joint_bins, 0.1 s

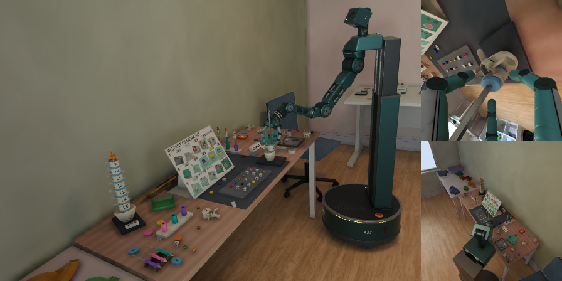R joints -31 36 76 2 -52 -154, 598 370 133, 15 47 -87, -95 -18 -26, 73, tips 0 -45 152, 39 23 152, -39 22 153. Torso joints 610. Base. Camera 466 2236 841, 25 -91 -33, -97 -22 -12

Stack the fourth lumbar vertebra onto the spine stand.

128 126 136 126 122 131 126 128 128 128 128 128 128 128 128 128 128 128 128 128
